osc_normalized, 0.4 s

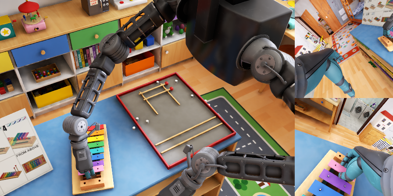R 568 -43 62, -11 -13 -99, 30 94 -16, 21, tips 15 28 125, 23 65 126, 7 65 126, -10 42 56. L 429 319 239, 0 0 -100, -100 0 0, 96, tips 15 12 123, 21 -106 124, 4 -106 125, -13 -107 122. Camera 716 664 1171, -36 -61 -71, -86 50 1

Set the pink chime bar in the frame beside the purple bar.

[-0.003, -0.003, -0.055, 0.000, 0.000, 0.000, 0.87, 0.000, 0.000, 0.000, 0.000, 0.000, 0.000, 0.000, 0.000, 0.000, 0.000, 0.000, 0.000, 0.000, 0.000, 0.000, 0.000, 0.000, 0.000, -1.00, 0.000, 0.000, 0.000, 0.000, 0.000, 0.000, 0.000, 0.000, 0.000, 0.000, 0.000, 0.000]
